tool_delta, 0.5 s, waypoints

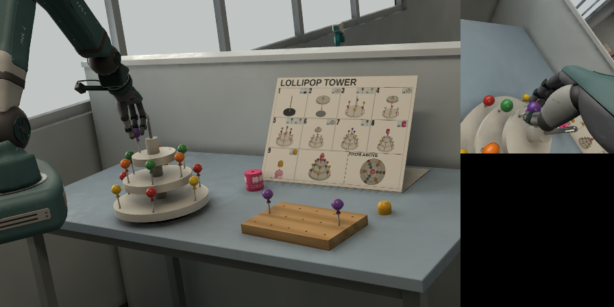R -299 384 1777, 3 100 -1, 29 0 96, 17, tips 16 30 124, 22 61 125, 4 63 125. Base. Camera 598, -3 26 97, 99 13 0

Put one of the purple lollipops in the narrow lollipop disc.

R498502500500503505486t500501500i500500500 B500500500
